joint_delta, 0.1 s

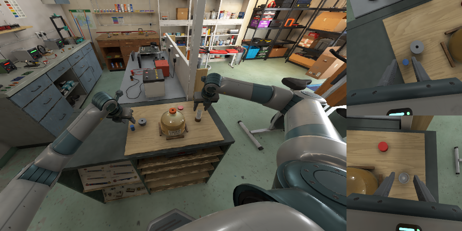R joints 68 66 -69 118 -119 87 70, 602 -416 999, 36 -13 -92, -34 -94 0, 61. L joints 56 18 -53 102 -137 97 35, 685 34 977, 40 -18 -90, -42 -91 0, 48. Torso joints 767. Camera 132 -33 1496, 67 -27 -69, -38 -93 0

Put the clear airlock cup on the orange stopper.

R471498490494472472506500
